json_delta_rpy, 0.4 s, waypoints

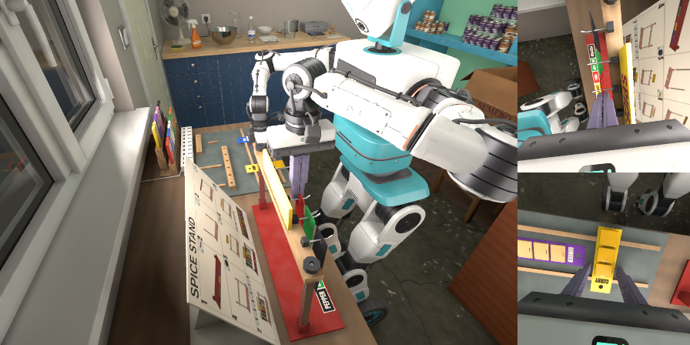R 385 -171 25, 0 0 -100, 5 100 0, 61. L 410 259 248, 0 1 -100, 100 -4 0, 1. Base. Camera 605 701 664, -19 -78 -60, -97 26 -3

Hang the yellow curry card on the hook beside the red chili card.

{"right": {"position": {"x": 0.9, "y": 0.0, "z": -1.1}, "rotation": {"roll": 0.5, "pitch": 0.2, "yaw": 0.7}, "grip": 0.44}, "left": {"position": {"x": -0.2, "y": 0.0, "z": -0.9}, "rotation": {"roll": 0.0, "pitch": -0.2, "yaw": 0.0}, "grip": 0.10}}
